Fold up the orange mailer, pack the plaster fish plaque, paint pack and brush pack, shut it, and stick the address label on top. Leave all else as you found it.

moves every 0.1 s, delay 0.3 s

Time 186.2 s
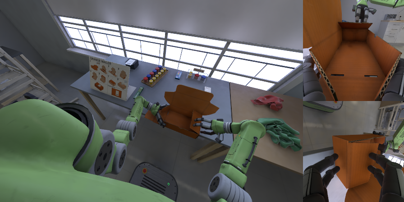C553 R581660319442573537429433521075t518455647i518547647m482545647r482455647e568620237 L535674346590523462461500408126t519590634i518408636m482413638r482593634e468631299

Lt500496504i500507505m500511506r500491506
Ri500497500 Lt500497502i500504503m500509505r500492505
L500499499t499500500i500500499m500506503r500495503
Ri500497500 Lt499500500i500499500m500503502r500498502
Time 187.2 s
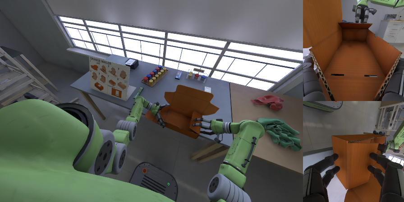C553 R581661319442572537429432521076t518455647i518547646m482545647r482455647e568621237 L535674346590523462461500408126t519593633i518406635m482412638r482594634e468631299

Ri500494500
hold
hold
Lt501500501
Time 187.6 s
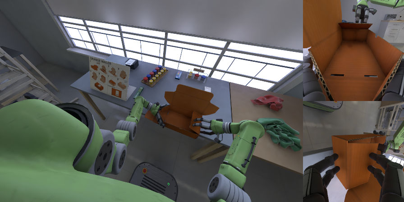C553 R581661319442572537429432521075t518455647i518546646m482545647r482455647e568621237 L535674346590523462461500408126t518594632i518405634m482411637r482595633e468631299

Ri500495501 L501500499
Lt501499501
hold
L501499499
Ri500496500
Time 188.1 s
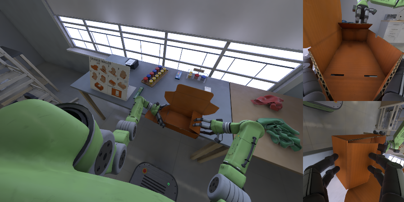C553 R581661319442572537429432521073t518455647i518545646m482545647r482455647e568621237 L535674346590523462461500408126t519595632i518405634m482411637r482595633e468631299

hold
hold
R496506500498501490500t500501500i500497500m500498500r500502500 Lt499499500
R493512501496503481500t500505500i500493499m500493500r500507500 Li500500501
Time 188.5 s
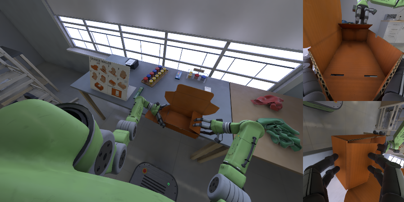C553 R581661319442572537429433521072t518455647i518544647m482545647r482455647e568621237 L536674346590523462461500408126t519594632i518405634m482411637r482595633e468631299

R493514500495504477500t500513499i500481497m500481498r500519498 Lt499499501
R494512500495504477500t500516498i500478497m500478497r500522497 Lt500499501
R497509500497504479500t500506499i500489499m500491499r500509499
R498508499500504483500t500504500m500498500r500507499 Li500503502
